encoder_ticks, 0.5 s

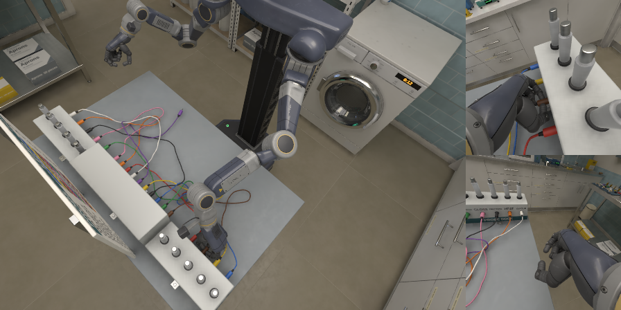R joints 86 38 -52 113 44 -88 34, 442 -399 130, 24 35 -91, 82 -58 0, 10, tips 17 29 107, 17 65 108, 7 44 74, -10 41 66, -21 39 60. L joints 24 74 -72 33 32 -78 116, 709 380 45, 36 -9 -93, 10 -99 14, 1, tips 15 -35 106, 19 -57 108, 7 -45 62, -10 -43 56, -22 -42 51. Torso joints 578. Base. Camera 804 471 982, -41 -26 -88, -68 73 10
3032,2481,1451,3338,2552,1050,2429,10,17,29,107,17,65,108,7,44,74,-10,41,66,-21,39,60,2321,2889,1233,2428,2413,1165,3372,1,15,-35,106,19,-57,108,7,-45,62,-10,-43,56,-22,-42,51,578,0,0,2048

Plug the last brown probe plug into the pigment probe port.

3034,2481,1453,3342,2555,1047,2429,10,17,29,106,18,65,108,7,44,74,-10,41,65,-21,39,60,2356,2888,1204,2482,2435,1175,3349,0,18,-48,99,21,-44,101,7,-46,61,-11,-43,55,-21,-41,51,577,0,0,2048
